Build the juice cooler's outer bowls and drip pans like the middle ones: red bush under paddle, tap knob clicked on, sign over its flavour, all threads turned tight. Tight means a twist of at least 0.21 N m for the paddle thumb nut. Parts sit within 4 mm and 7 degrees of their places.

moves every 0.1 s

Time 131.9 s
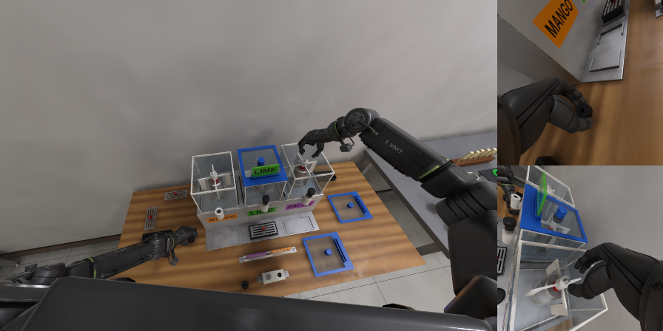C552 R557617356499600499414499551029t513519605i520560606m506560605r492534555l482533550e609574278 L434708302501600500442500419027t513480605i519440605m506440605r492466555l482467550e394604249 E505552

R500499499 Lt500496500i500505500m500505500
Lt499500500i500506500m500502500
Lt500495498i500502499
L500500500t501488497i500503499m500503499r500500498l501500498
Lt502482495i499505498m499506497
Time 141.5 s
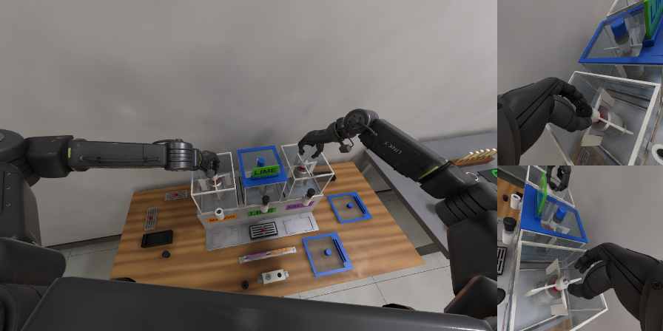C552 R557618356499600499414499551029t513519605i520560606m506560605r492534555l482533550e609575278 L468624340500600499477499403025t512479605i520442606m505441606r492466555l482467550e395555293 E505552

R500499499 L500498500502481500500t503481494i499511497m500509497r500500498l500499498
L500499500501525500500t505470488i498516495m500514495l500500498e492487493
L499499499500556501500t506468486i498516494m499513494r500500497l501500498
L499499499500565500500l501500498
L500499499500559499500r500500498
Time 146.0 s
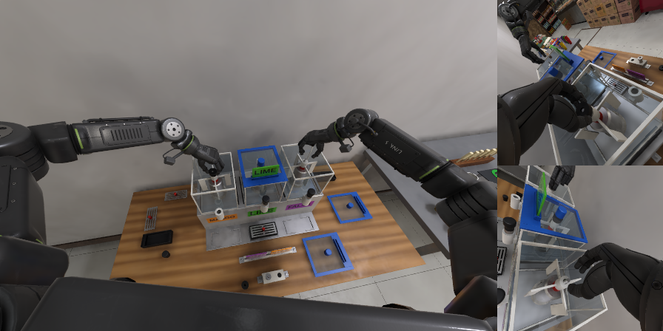C552 R557617356499600499414500551029t513519605i520560606m506560605r492534555l482533550e609574278 L468624340499600500401499513021t514477604i521443605m506443605r492466548l482467544e398553296 E505552

L501498499500565499500e543511531
L501498499500546499500
L501498499500524500500r500499499l500499499
hold
L500498498500502501500
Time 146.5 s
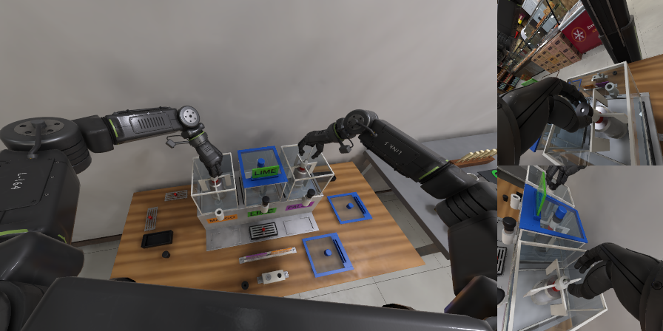C552 R557618355499600499414500551029t513519605i520560606m506560605r492534555l482533550e609574278 L468625340501600500427501568021t514477604i521443605m506443605r492465547l482466543e409557303 E505552

hold
hold
Lt500480493i498511497m499509497r500499500
L500498499500497500500t500493498i499504499m500503499
L500499499501478501500t500501500i500499500m500499500r500501500
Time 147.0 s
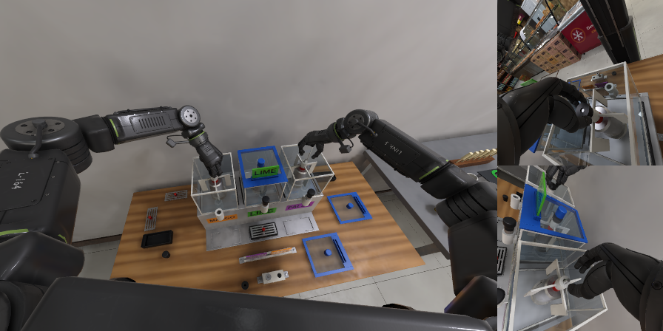C552 R557618355499600499414499551029t513519605i520560606m506560605r492534555l482533550e609574278 L468625340500600499426501568022t513478604i521443606m505443605r492464547l482465543e409557303 E505552

L500499499501456501500t500501500i500499500r500501500e472494482
L500499499501439500500t500501500i500498500m500498500
L499499498500434499500t500501500i500498500m500498500
L499498498500439499500t501505500i500496500m500495500r500500501l500500501e474480477
L500499498500446499500t500504500i499497500m500497500r500500503l501502502
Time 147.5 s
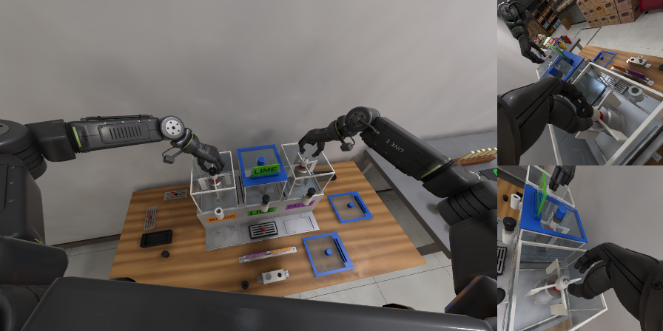C552 R557616355499600499414499551029t513519605i520560606m506560605r492534555l482533550e610574278 L468623340499600500400499495030t513481605i521439606m506439605r492465547l482465543e396551294 E505552

L501499498500453499500t500502500i499499500m500499500r500501503l500501504
L502500497500457499500r500501505l500501503e496486495
L502499497500458499500t499500500e492507492
Re499502502 L501499498500458500500t499499500i500502500m500501500r500500503l501500504e491525491
L499499500501451500500t499495500i500506500m500505500r500500503
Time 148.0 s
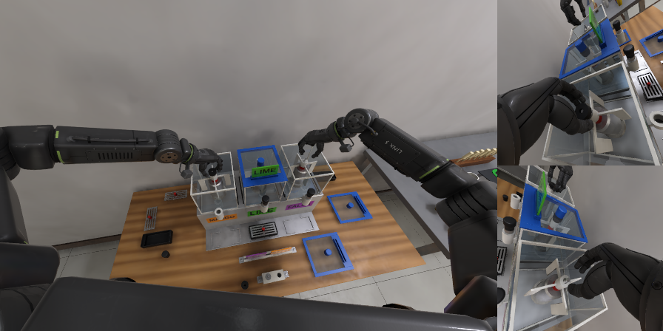C552 R557617355499600499414499551029t513519605i520560606m506560605r492534555l482533550e609574278 L468624339499600499425499434033t513484605i520438606m506438605r492466553l482467548e392549290 E505552

L499498501501443500500t500495500i500506500
L500498501502435500500t500495500i500507500m500505500
L501499501502431500500t500495500i499501500m500500499e529514528
L500499500502459500500t501494499i499506499m499504499e522501521
L500499500501503500500t502481495i498511497m499509497r500500498l500500498
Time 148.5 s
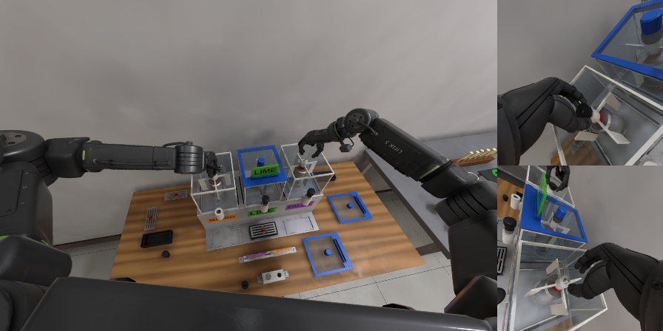C552 R557617356499600499414499551029t513519605i520560606m506560605r492534555l482533550e609574278 L468624340500600500501500400025t511480605i520443606m505442605r492467555l483467550e398557296 E505552

L499499499500543500500t505471489i498516495m499514495
L498500498500563500500t505468486i498515494m500513494r500500497l500500498
L498499499500564500500t504467486i497516494m500514494l500500498
Re498500502 L499499499500557499500t503469487i497518494m500515494r500500498e497475496
L500499500500549499500r500500498l500500498
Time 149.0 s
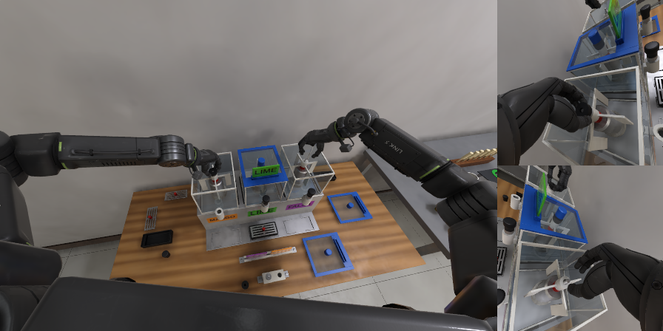C552 R557617356499600499414500551029t513519605i520560606m506560605r492534555l482533550e610574278 L469624339499600499432498426021t513477604i520443606m505443605r492467552l482467547e393550290 E505552

L500499501501545499500r500500498
L500498501501544499500e508500508
L500498501501544499500r500500498l500499498
L500499500500548499500
L500499500500556499500t501470487r499499498l500499498e520522519
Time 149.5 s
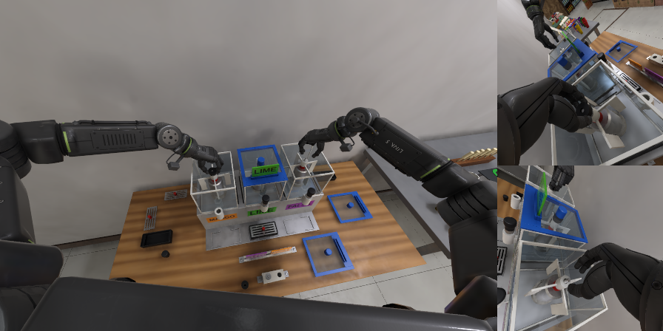C552 R557617356499600499414499551029t513519605i520560606m506560605r492534555l482533550e609574278 L468623340499600500401499485021t514477604i522444606m505444605r492467549l482466545e395550293 E505552

L500499500499564499500t501471488m500514495
L501498500499568499500
L501498500499559499500t500483495i498510497m500508497e541510528
L501498499500538499500t500498500i500501500m500501500
L500499499500507500500t500501500i500499500m500499500r501500501
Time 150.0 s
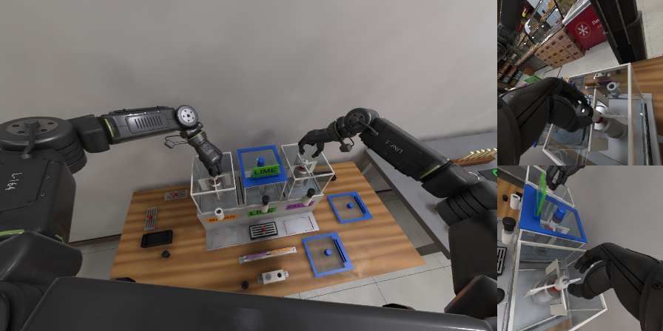C552 R557618355499600499414499551029t513519605i520560606m506560605r492534555l482533550e609574278 L468624340501600500425501566023t514479605i522443606m505443606r491466548l482465544e408557303 E505552

L500499499500473501500t499501500i500499500m500498500
L499499499500448501500t499501499i500498499m500498499e467493477
L499499499500435500500t500501500i500497500m500497500
L499499498500435500500t500504500i499494500m500495500r499500502l500500501e468481475
L500499498501442499500t500503500i498496500m500497500r499500503l501502503
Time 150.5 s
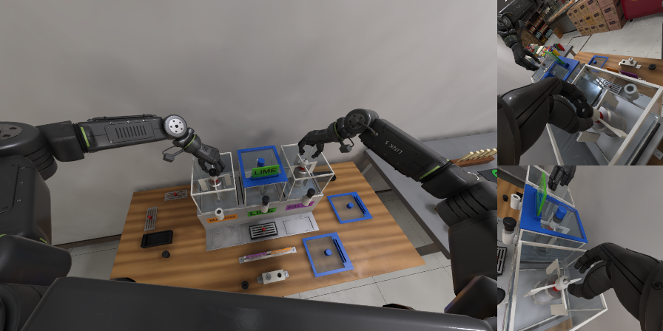C552 R557617355499600499414499551029t513519605i520560606m506560605r492534555l482533550e610574278 L468624340499600500400499506030t514482605i522439606m505439605r492466549l482465544e398553295 E505552

L500499499501449499500t499502500i498499500m500499500l500501504
L500499499501454499500e494477493
L501499498500456499500t499500500r500500502l500500503e496493495
L502499497500457499500t500499500i500501499l500500501e491516492
L501499498500455499500t500495500i500506499m500503500r500500503l500501502
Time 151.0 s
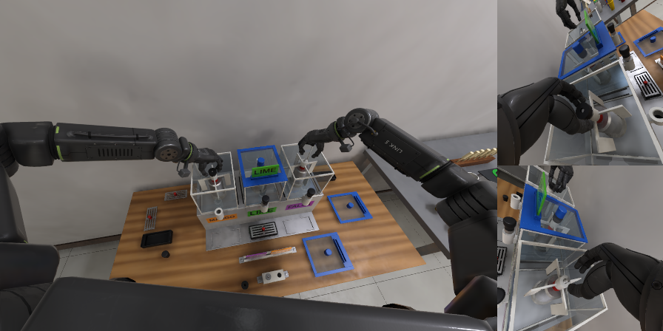C552 R557617355499600499414499551029t513519605i520560606m506560605r492534555l482533550e609574278 L468624339499600499420499440033t513484605i520438606m505438605r492466553l482467549e393547290 E505552

L500498500501447500500t500494500i500507500m500505500
L499498501501438500500t500494500i500505500m500505500
L500498501502432500500t500495500i500499500m500501500
L500498501502440500500t500494499i499505499m500503499e529508527
L500499500502481500500t502482494i498511497m500508497r500500498l501499498
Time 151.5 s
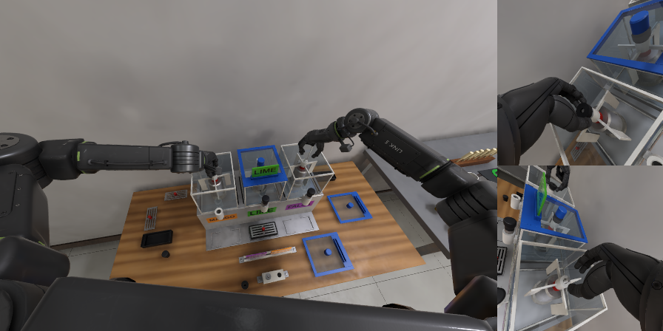C552 R557617356499600499414499551029t513519605i520560606m506560605r492534555l482533550e609574278 L468624340500600499495499400025t511479605i520442606m505441606r492466555l482468550e397558295 E505552

L500499500501525500500t504471488i498517495m500514494
L499500499500556500500t505468486i498516495m500514494r500500498
L498499499499565500500t505467486r500500498l501500498
Re498500503 L499499499500560499500t505468487i497516495r500500498e491476492
L500499500500553499500t504470487i497517494m499515494r500500498l500500498
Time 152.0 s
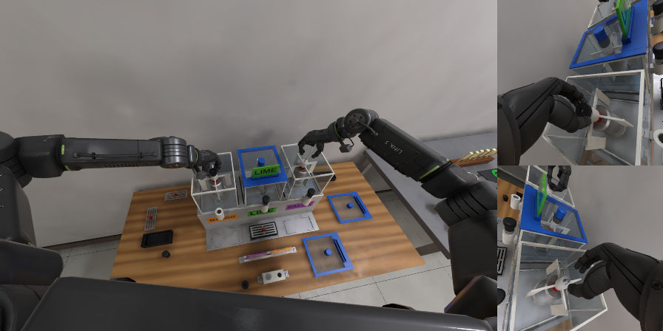C552 R557617356499600499414500551029t513519605i520560606m506560605r492534555l482533550e610574278 L469624340499600499439498421022t512477604i520443606m506442605r492466552l483467547e393552290 E505552

L499499500501547498500r500500498l500500498
L499498501501544499500
L499498501501544499500t505469487r500500498l500500498
L500498501501545499500e509518510
L500499501500552498500
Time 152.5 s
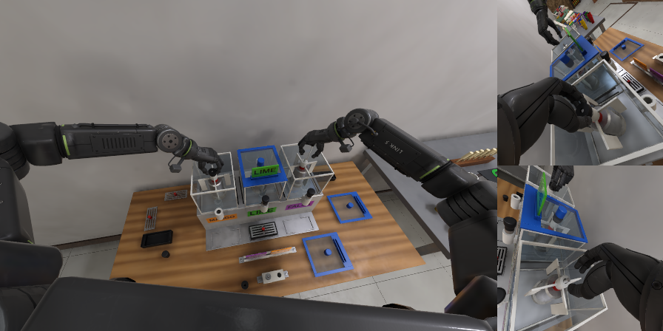C552 R557617356499600499414499551029t513519605i520560606m506560605r492534555l482533550e609574278 L468624340499600500402499478022t513478604i520444606m506443605r492466549l482467544e394550292 E505552

L500499500500560499500m499514495r500499498l500499499
L501498500500566499500e537517530
L501498500500566499500t502475491i498514496m499511496r500499499
L501498500499549499500t500490498i499506499m500504499r500500501
L500499499499525500500t500501500i500499500m501500500l500501501
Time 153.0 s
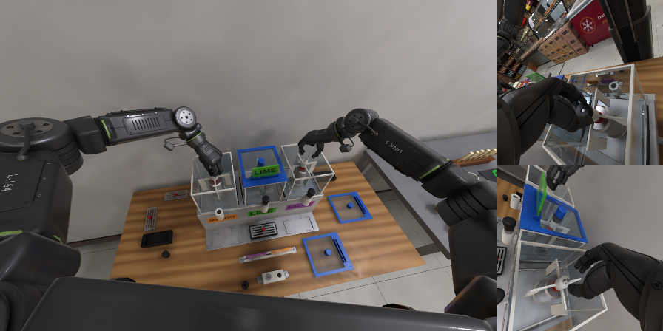C552 R557618355499600499414500551029t513519605i520560606m506560605r492534555l482533550e609574278 L468624340500600500422500563023t515478605i520443606m505443605r492465548l482466543e407557302 E505552

L500499499500489500500m501499500r500501501e496498498
L499499499501459501500t499501500i500499500m500498500
L499499498501440500500t499501500i500498500m500497500
L498499498500433500500t500504500i500495500m500495500r500500501e465484473
L499499499500438499500t500503500m500496500r500500503l501500503
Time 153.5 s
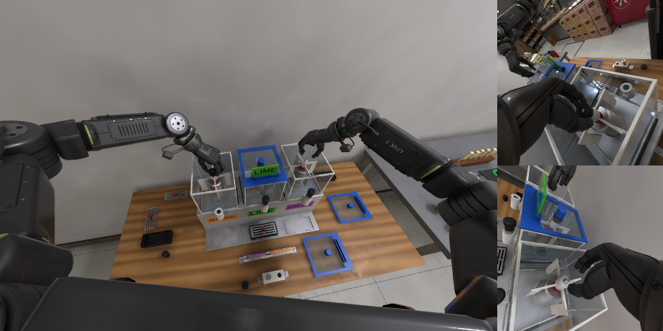C552 R557617355499600499414499551029t513519605i520560606m506560605r492534555l482533550e610574278 L468624340499600500401499516030t514482605i520439606m506439605r492466549l482467544e399554296 E505552

L500499500500445499500t499502500i500499500m500499500r500500503
L501499499501452499500r500501503l500500502
L502498498500456499500r500500502l500500501e495486494
L502498497500457499500r500500502l500500501e493506493
Re498500502 L501499498500457499500t500498499i499503499r500499503l500500503e490526491
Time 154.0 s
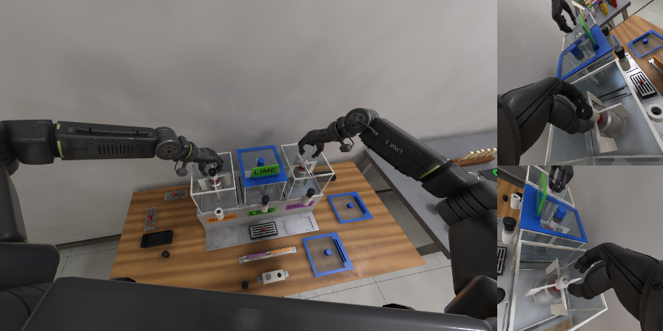C552 R557617355499600499414499551029t513519605i520560606m506560605r492534555l482533550e609574278 L468624339499600499416499445033t513484605i520438606m506438605r492467553l482467547e393546291 E505552

L499499499501451500500t500493499i499507499m500505500
L499499501501442500500t500494500i500506500
L500498501502434500500i500499500m500505500
L500499501502431500500t500501500i500501500m500501500e530514528
L500498500502459500500t501488497i499507498m499506498r500500499l500500499
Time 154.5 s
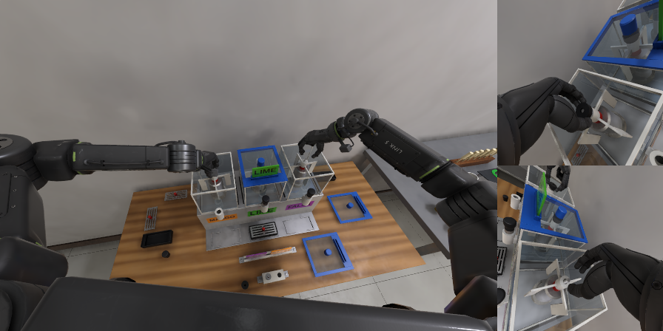C552 R557617356499600499414499551029t513519605i520560606m506560605r492534555l482533550e609574278 L468624340500600499487499401026t512480605i520441606m506441606r492466556l482467550e396558293 E505552

L500499500501504501500t503476492i498513497m499510496r500500497l501500498
L500499500500543501500t505468487i498515495m499514494
L499499499500562500500m500512495r500500498l501500498e478481480
L499499499500563499500t505469487i498515495m500512495r500500498l500500498
L499499499500557499500i498516495m500513495r500500498l500500498
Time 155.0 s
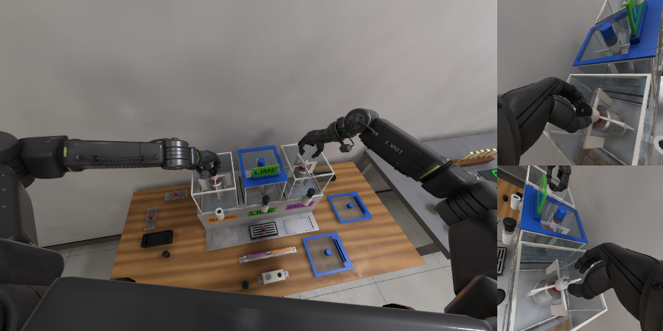C552 R557617356499600499414500551029t513519605i520560606m506560605r492534555l482533550e610574278 L469625340499600499446499416022t513477604i520443605m505443605r492466552l483467547e393552290 E505552

L500499500500550499500t503471488r500500498l500500498
L500498500501545499500r499500498e510484509
L500498501501543499500r499500498l500499498
L501498500501543499500
L501499499500548499500r500499498
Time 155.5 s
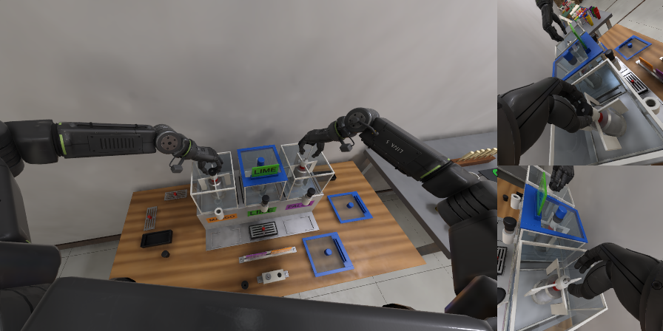C552 R557617355499600499414499551029t513519605i520560606m506560605r492534555l482533550e609574278 L468624340499600500404499471021t515477604i521443605m505444605r491466549l482466544e394548292 E505552

L501499499500557499500e520522518
L501499499500564499500
L501498499500568499500t501471487i497517494r500499499l500499499
L501498498500559499500e539509527
L501498498500538500500
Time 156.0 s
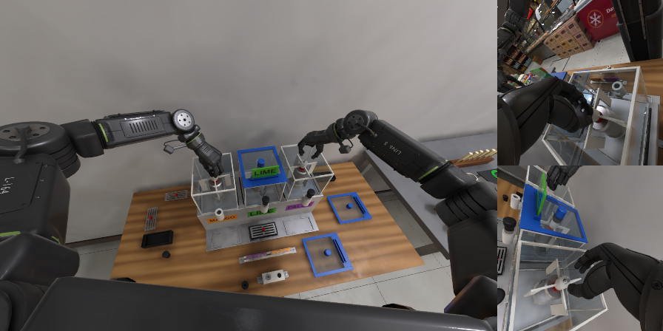C552 R557619355499600499414500551029t513519605i520560606m506560605r492534555l482533550e609574278 L468625340501600500418500557021t515477604i521443605m505444605r492464548l482465543e406558301 E505552

hold
L500498498
hold
Lt499473489i497515495m500511496r500499499
Lt499485496i498508498m500506498
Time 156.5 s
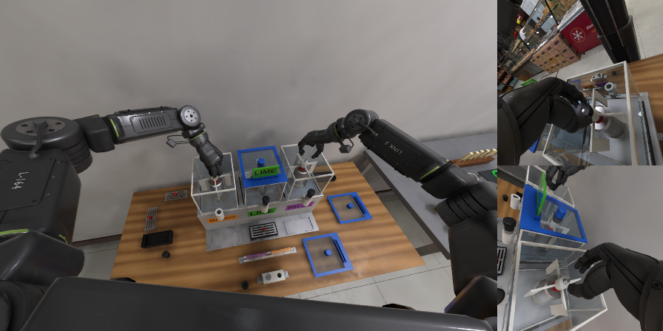C552 R557618355499600499414499551029t513519605i520560606m506560605r492534555l482533550e609574278 L468625340500600500427500568021t514477604i521443605m505444605r492464547l482465543e410557303 E505552

L500499499500501500500t500499500i500501500m500501500r500501500
L500499499500491500500t501501500i501499500m500499500r500501501
L500499499500469500500t501501500i500499500m500499500
L499499499500448500500t500501500i500498500m500498500e467493478
L498499498500435500500t500501500i500498500m500497500
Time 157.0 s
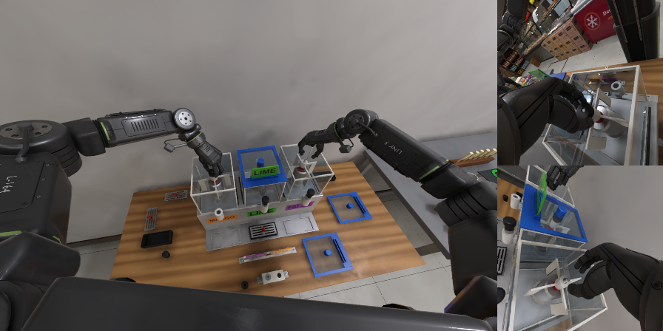C552 R557618355499600499414499551029t513519605i520560606m506560605r492534555l482533550e609574278 L468625340500600500410500545027t514481605i521441606m505442605r492465548l482465543e403556300 E505552

L498499497500435500500t500503499i500496499m500497499
Re497501502 L500499498501442499500i500497500e479478481
L501499498501449499500i500499500m500499500r500500501l500500501
L501499498501454499500e495476494
L502499497500456499500t499500501i499501500r500502503l501502503e493494493
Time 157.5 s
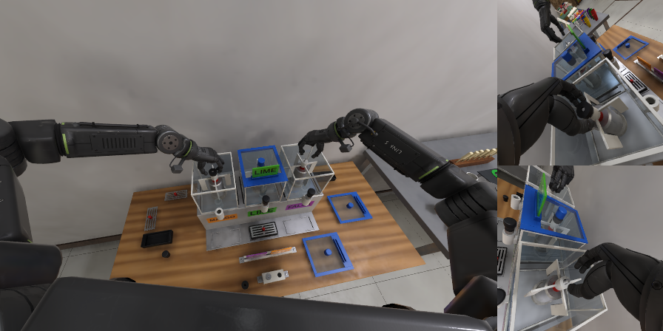C552 R557618356499600499414499551029t513519605i520560606m506560605r492534555l482533550e609575278 L468625340499600500408499461033t514484604i521437605m505439605r492465548l482465544e395546292 E505552

L502499497500457499500r500501505l500501503e490519491
L501499499500455499500t498498500i499504500m500503500r500501506l501502506
L499499500501447500500t499495500i500505500m500505500
L499498501501438500500t499495500i500505500
L500498501502432500500t500496500i500501500m501500500r500500501l500500501
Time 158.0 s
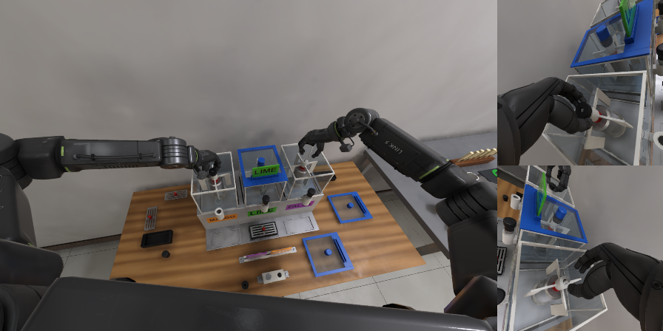C552 R557617356499600499414500551029t513519605i520560606m506560605r492534555l482533550e609574278 L468624340499600499457498410026t513480604i521441606m505441606r492466555l482468550e393555290 E505552

L501498501502441500500t500496500i499500500e529509527
L501499500502481500500t501493499i499505499m500504499
L500499500501524501500t503481495i499511498m499510497r500500498l500500498
L499500499500555501500t505471488i498515495m499514494
Re499500500 L498500498499565500500t504473490i498512496m500511496r500500497l501500498e481480482
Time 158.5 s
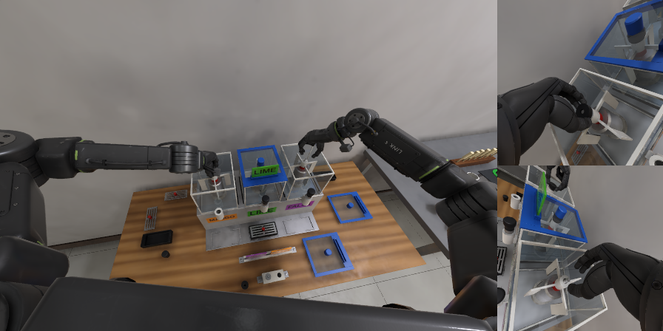C552 R557617356499600499414499551029t513519605i520560606m506560605r492534555l482533550e609574278 L468624340499600500473499404022t512479604i520444605m505444605r492466554l482468549e394555292 E505552

L499499499500560499500t503471488i498513495m500512495l501499498
L500499499500553499500i498516495m500514495r500500498
Re498501502 L500499500500547499500t501472489r500500498l500500498e508477508
L500499501501544499500m500514494r500500498l500500498
L500499501501543499500
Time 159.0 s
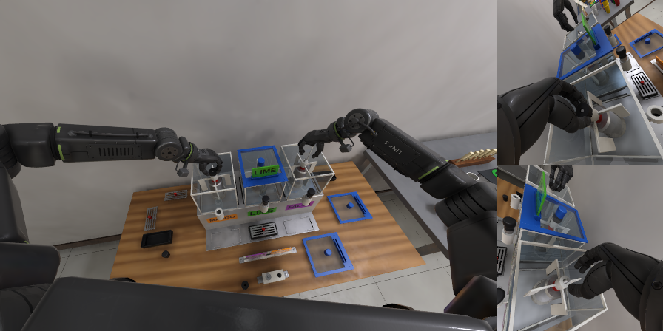C552 R557618355499600499414499551029t513519605i520560606m506560605r492534555l482533550e609575278 L468624340499600499411499453021t512478604i520444605m505443605r492466551l482467546e394547291 E505552

L500499500501545499500t502472488r500500498l500500498
L500499500500552499500e516523515
L500499500500561499500
L501499500500567499500r500499498l500499499e538515531
L501499499500567499500t501477492i498513496m499511496r500499499
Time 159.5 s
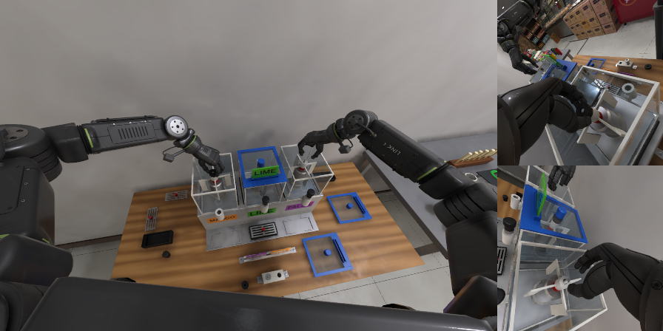C552 R557618356499600499414499551029t513519605i520560606m506560605r492534555l482533550e609575278 L468626340500600500405500531021t512477604i521443605m506443605r492466549l482467544e401556298 E505552

L501498499499549500500t500491498i499505499m500504499
L501498499499525501500t500501500i500499500m500499500r500501501l500501501
L500499499500489501500i500499500
L499499498500460501500t499501500i500499500m500498500e474494482
L498499498500440501500t499501500i500498500m500498500
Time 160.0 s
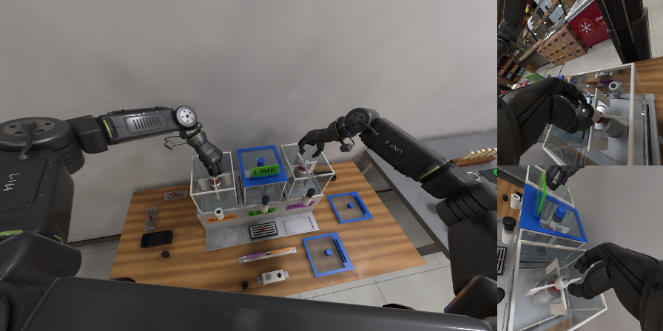C552 R557617355499600499414499551029t513519605i520560606m506560605r492534555l482533550e609574278 L468624340500600500415500553026t513480604i521441606m506442605r492467549l482467544e405556301 E505552

L498499498500433500500t500504500i499496500m500496500r500500501e465483473
L499500498500438500500r500500503l500500502
L500499498501446499500t500502500i499499500m500499500
L501499499501453499500l501501502
L502499498500456499500r500500502l501501502e496485495
